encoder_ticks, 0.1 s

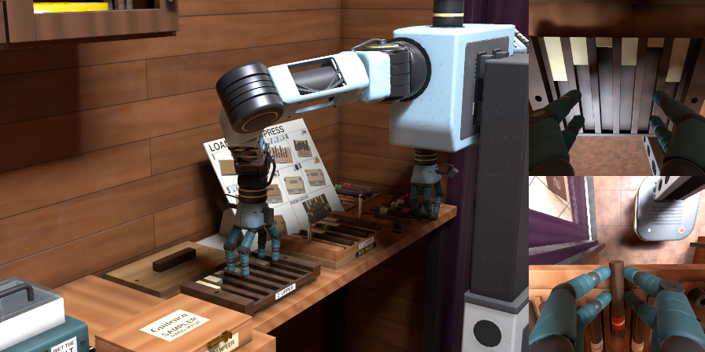R joints 30 92 -81 125 60 -52 -46, 237 -369 21, -7 0 -100, 1 100 0, 13, tips 19 -15 130, 19 14 130, -19 16 130, -19 -15 130. L joints 87 72 -124 124 -114 60 -32, 334 283 61, 0 0 -100, -1 -100 0, 86, tips 19 51 131, 19 -51 131, -19 -51 131, -19 52 131. Torso joints 863. Base. Camera -542 1418 617, 58 -78 -25, -80 -60 -1
2388,3098,1126,3473,2729,1457,1526,13,19,-15,130,19,14,130,-19,16,130,-19,-15,130,3034,2866,632,3456,748,2734,1689,86,19,51,131,19,-51,131,-19,-51,131,-19,52,131,863,0,0,2048

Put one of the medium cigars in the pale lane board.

2385,3103,1123,3477,2728,1462,1527,12,19,-15,130,19,14,130,-19,14,130,-19,-13,129,3034,2865,632,3456,748,2735,1689,86,19,52,131,19,-52,131,-19,-51,131,-19,51,131,863,0,0,2048
